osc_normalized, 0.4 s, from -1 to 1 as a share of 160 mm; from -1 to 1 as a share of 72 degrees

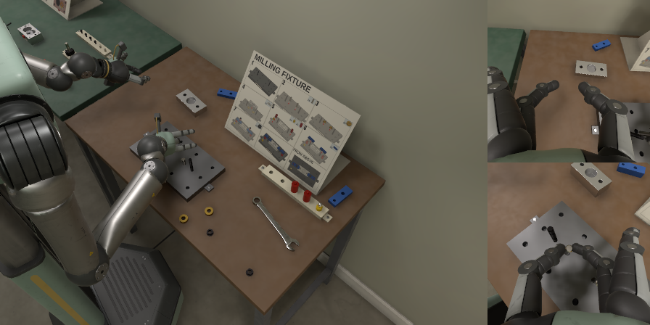R 409 54 78, 38 58 -72, 88 -47 8, 8, tips 0 -14 145, 23 89 140, 0 12 147, -23 89 140. L 449 288 174, 76 14 -64, 18 -98 -1, 30, tips 0 25 145, 23 -100 131, 0 -23 147, -23 -100 131. Base. Camera 138 -819 1158, 33 49 -81, 83 -55 0

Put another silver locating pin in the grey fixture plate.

[0.001, 0.003, -0.012, -0.008, -0.011, 0.000, 1.00, 0.000, 0.000, 0.000, 0.000, 0.000, 0.000, 0.000, 0.000, 0.000, 0.000, 0.000, 0.000, 0.000, 0.000, 0.000, 0.000, 0.000, 0.000, 0.52, 0.000, 0.000, 0.000, 0.000, 0.000, 0.000, 0.000, 0.000, 0.000, 0.000, 0.000, 0.000, 0.000, 0.000, 0.000]
